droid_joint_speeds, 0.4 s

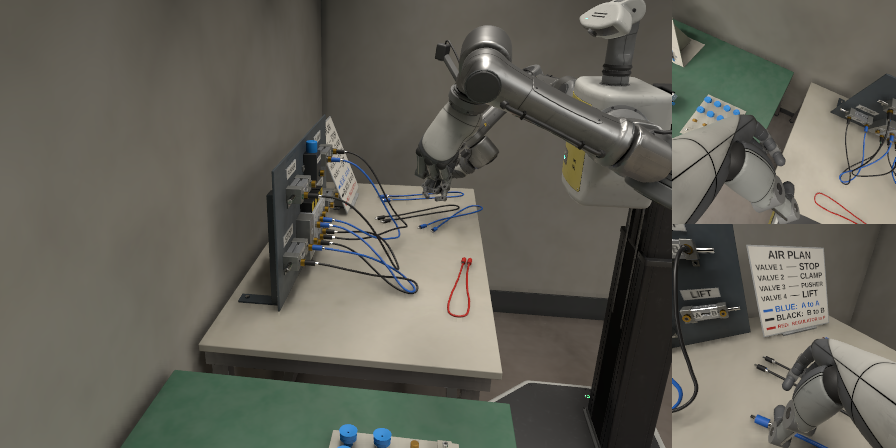R joints 27 90 -56 133 -163 51 -45, 476 -352 95, 33 44 -84, 77 -64 -2, 12, tips 16 31 122, 18 70 124, 7 47 80, -11 43 71. L joints 9 95 17 82 -69 101 -121, 458 504 462, -13 -74 -66, -60 -48 64, 13, tips 16 -31 122, 18 -71 123, 7 -47 80, -11 -43 71. Torso joints 741. Base. Camera 472 1555 759, 16 -91 -37, -99 -17 0

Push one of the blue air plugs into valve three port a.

[-0.90, -0.40, 0.93, -0.23, 0.03, -0.12, -0.64, 0.89, 0.000, 0.000, 0.000, 0.000, 0.000, 0.000, 0.000, 0.000, 0.000, 0.000, 0.000, 0.000, -0.01, -0.01, 0.00, 0.00, -0.01, -0.01, 0.00, 0.88, 0.000, 0.000, 0.000, 0.000, 0.000, 0.000, 0.000, 0.000, 0.000, 0.000, 0.000, 0.000, 0.007, 0.000, 0.000, 0.000]
